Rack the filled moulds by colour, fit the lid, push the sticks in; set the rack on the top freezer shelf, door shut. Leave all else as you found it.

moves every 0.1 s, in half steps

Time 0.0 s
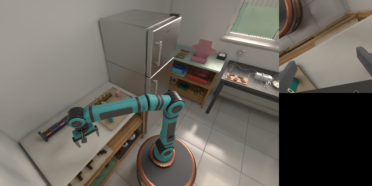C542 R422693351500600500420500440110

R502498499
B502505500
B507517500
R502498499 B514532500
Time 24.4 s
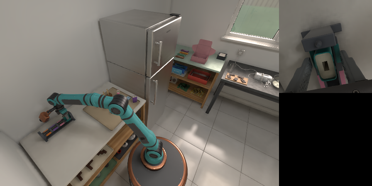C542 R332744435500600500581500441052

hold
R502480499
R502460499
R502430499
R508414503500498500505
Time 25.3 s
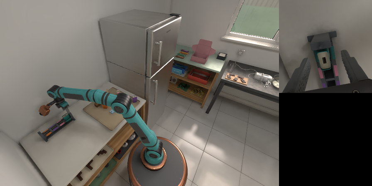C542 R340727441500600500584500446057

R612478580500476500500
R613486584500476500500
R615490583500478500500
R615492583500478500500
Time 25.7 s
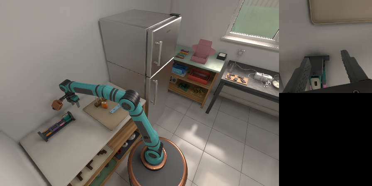C542 R358725455500600500591500458057

R615494583502478499500
R615496583502478499500
R615496583502478499500
R615498583500478500500
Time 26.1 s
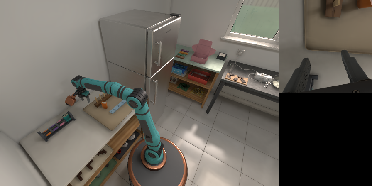C542 R377724468500600500595500470057

R615498583500478500500
R615496583499478498500
R615496583501478497500
R615496583501478497500
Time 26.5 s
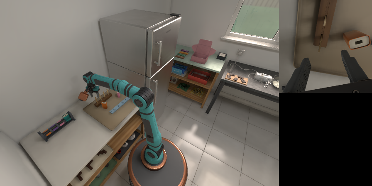C542 R395724482500600499598500483057

R613496584502478499500
R613498584500478500500
R613496584500478500500
R615498583500478500500
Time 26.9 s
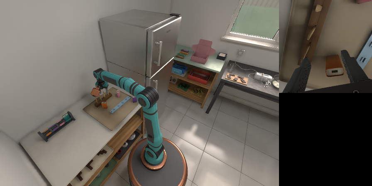C542 R414724496500600499600500496057

R615498583502478499500
R612500582502478499500
R606506578502476499500
R597516571501478497500
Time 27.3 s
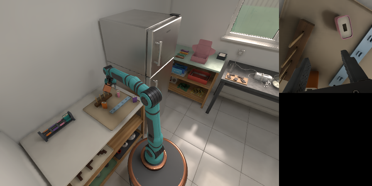C542 R432725510499600499600501509057

R574518555501482497500
R551516537501488497500
R526510519
hold
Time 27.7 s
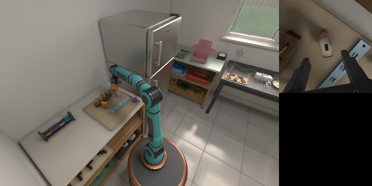C542 R442728517500600500598500518057

hold
hold
hold
R502518499
R502540499501500502500
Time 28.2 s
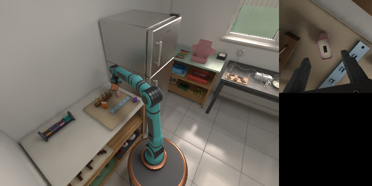C542 R443728518501600500598500518057

R500566500
R499576498
R499568498
R501554497
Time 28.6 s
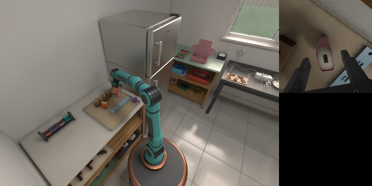C542 R442740518500600500598500518057

R501530497
hold
hold
R502498499500500500467
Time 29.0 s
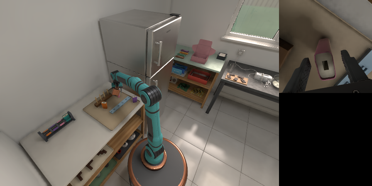C542 R442744518500600500598500518057

hold
hold
hold
hold
hold
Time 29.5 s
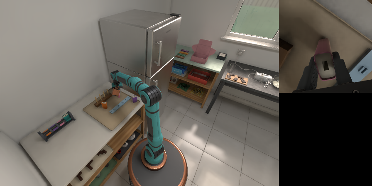C542 R443744518500600500598500518027

R499482498
R499462498
R498430496500502500500
R492408491
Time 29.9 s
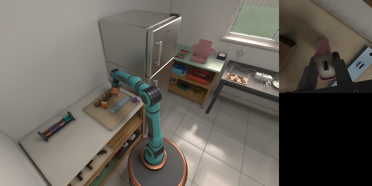C542 R442738518500600500598500517027

R471398473500506500500
R448400455500510500500
R428408440500514500500
R417416431500516500500
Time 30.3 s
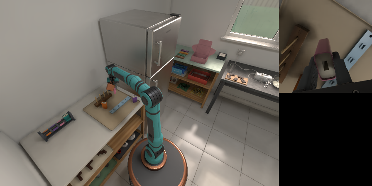C542 R434722511500600500599500512027

R411426428500518500500
R407438423501518502500
R401454419501518502500
R398468416501518502500
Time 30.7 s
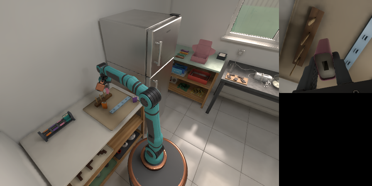C542 R418712498500600501600500501027

R397482414498520501500
R397492414498520501500
R395496415498520501500
R394498413501518502500
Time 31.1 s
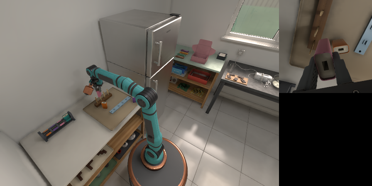C542 R401711484500600500599500489027

R394498413501518502500
R396498412501518502500
R396498412498520501500
R395500415498520501500
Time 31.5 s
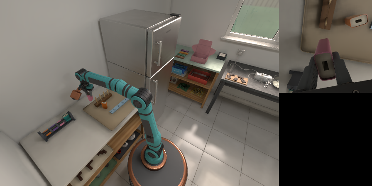C542 R383711470501600501598500478027

R395500415498520501500
R395498415499518503500
R396496412499518503500
R396498412499520503500
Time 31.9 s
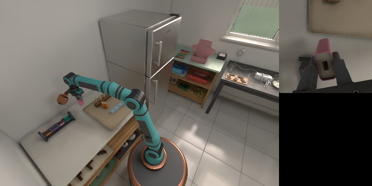C542 R365711456500600500595500468027

R397496414500520500500
R395498415500520500500
R395496415500518500500
R395498415499520503500
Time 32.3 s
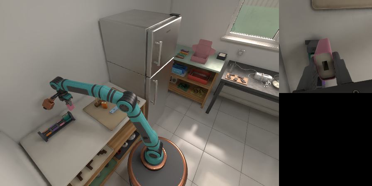C542 R347711441501600500590500457027

R397500414499520503500
R400506417499520503500
R407520423501520502500
R420534432500518500500
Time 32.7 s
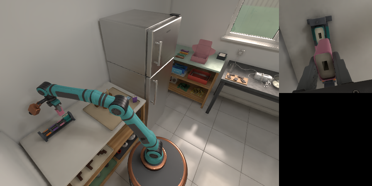C542 R331713428500600500585500447027

R443536449500514500500
R464530468498510501500
R484516483
hold
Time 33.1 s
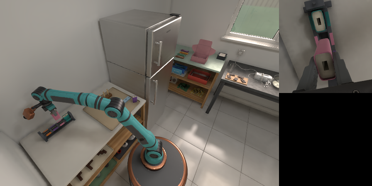C542 R324718422500600500581500442027

hold
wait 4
R503494501
hold
hold
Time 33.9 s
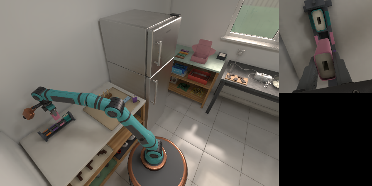C542 R324718423500600500581500442027

hold
R503516501
R502538504501502502500
R502564504
R503576501
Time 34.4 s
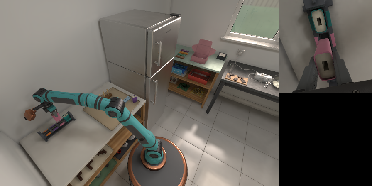C542 R324724423499600500581500441027

R504572498
R502564499
R502556499500500500500
R503556501
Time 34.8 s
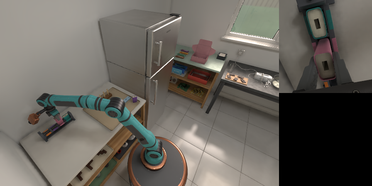C542 R324736423499600500581500441027

R503550501
R504542500500500500525
R504526498
hold
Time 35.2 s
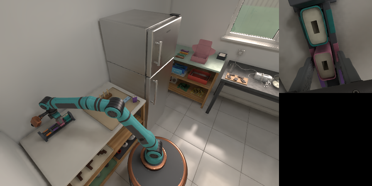C542 R324744423500600500581500441052

hold
hold
hold
R503478501
R503460501
